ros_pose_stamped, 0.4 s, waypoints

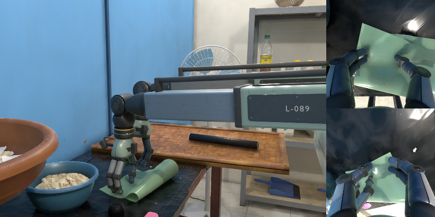R 709 -96 43, 9 15 -98, -60 -78 -17, 34, tips 0 -26 145, 12 25 146, -12 25 146. L 684 23 17, 1 1 -100, -8 -100 -1, 62, tips 0 40 146, 12 -39 146, -12 -39 146. Camera 256 807 415, 35 -92 -18, -93 -36 0
right_pose: {position: {x: 0.7088, y: -0.0959, z: 0.0430}, orientation: {x: -0.944, y: 0.318, z: -0.020, w: 0.085}}
right_gripper: {position: 0.0340}
right_thumb: {thumb_x: 0.0000, thumb_y: -0.0264, thumb_z: 0.1453}
right_index: {index_x: 0.0115, index_y: 0.0248, index_z: 0.1463}
right_middle: {middle_x: -0.0115, middle_y: 0.0247, middle_z: 0.1462}
left_pose: {position: {x: 0.6840, y: 0.0231, z: 0.0169}, orientation: {x: -0.999, y: 0.042, z: -0.003, w: 0.006}}
left_gripper: {position: 0.0618}
left_thumb: {thumb_x: 0.0000, thumb_y: 0.0400, thumb_z: 0.1456}
left_index: {index_x: 0.0115, index_y: -0.0389, index_z: 0.1464}
left_middle: {middle_x: -0.0115, middle_y: -0.0390, middle_z: 0.1464}

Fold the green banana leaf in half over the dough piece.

right_pose: {position: {x: 0.6931, y: -0.1131, z: 0.0356}, orientation: {x: -0.889, y: 0.457, z: -0.006, w: 0.018}}
right_gripper: {position: 0.0387}
right_thumb: {thumb_x: 0.0000, thumb_y: -0.0279, thumb_z: 0.1452}
right_index: {index_x: 0.0115, index_y: 0.0272, index_z: 0.1464}
right_middle: {middle_x: -0.0115, middle_y: 0.0264, middle_z: 0.1460}
left_pose: {position: {x: 0.6839, y: 0.0242, z: 0.0112}, orientation: {x: -0.999, y: 0.042, z: -0.002, w: 0.012}}
left_gripper: {position: 0.0468}
left_thumb: {thumb_x: 0.0000, thumb_y: 0.0376, thumb_z: 0.1460}
left_index: {index_x: 0.0115, index_y: -0.0388, index_z: 0.1474}
left_middle: {middle_x: -0.0115, middle_y: -0.0361, middle_z: 0.1464}
